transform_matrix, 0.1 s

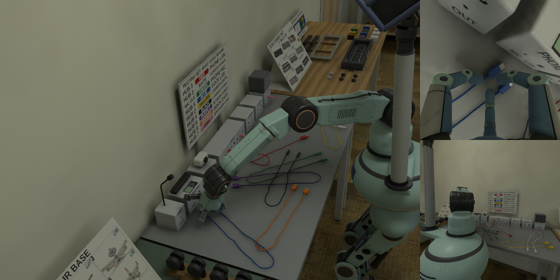R 563 413 828, 35 -21 -91, -3 -98 21, 26, tips 0 -21 133, 18 10 133, -18 10 133. Base. Camera -65 1486 1977, 40 -73 -55, -90 -42 -9
matrix: 0.935 -0.029 0.352 0.563 0.048 -0.977 -0.206 0.413 0.350 0.210 -0.913 0.828; gripper: 0.026; thumb: 0.000 -0.021 0.133; index: 0.018 0.010 0.133; middle: -0.018 0.010 0.133
base: 0.000 0.000 0.000

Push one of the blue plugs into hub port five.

matrix: 0.936 -0.033 0.351 0.566 0.042 -0.978 -0.204 0.412 0.350 0.206 -0.914 0.821
